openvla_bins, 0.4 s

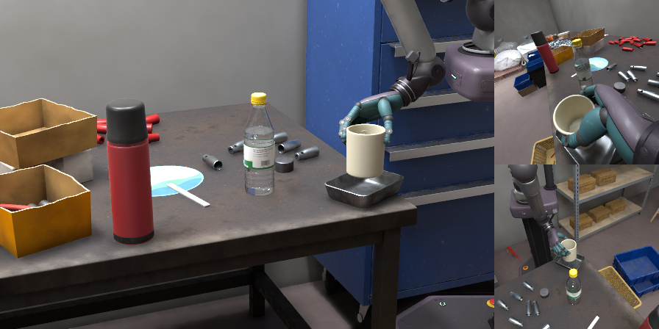R 269 -62 1871, -24 86 -46, -95 -10 31, 80, tips 15 -1 124, 21 94 126, 4 94 125, -13 92 122, -29 103 103. Camera 737, -1 -94 -35

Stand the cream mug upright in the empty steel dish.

129 153 136 128 128 128 173 128 128 128 128 128 128 128 128 128 128 128 128 128 128 128
